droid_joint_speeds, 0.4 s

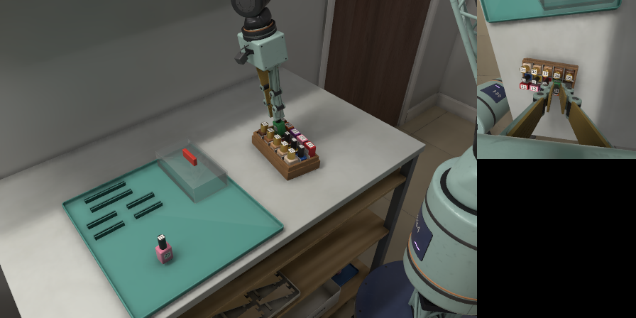R joints 20 26 117 -4 49 -52, 567 -212 141, -21 1 -98, 57 -81 -13, 17. Torso joints 23. Base. Camera 528 831 827, 11 -76 -64, -99 -13 -2

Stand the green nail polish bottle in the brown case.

[0.01, 0.00, 0.05, 0.01, -0.11, -0.01, 0.96, 0.000, 0.000, 0.000, 0.000]
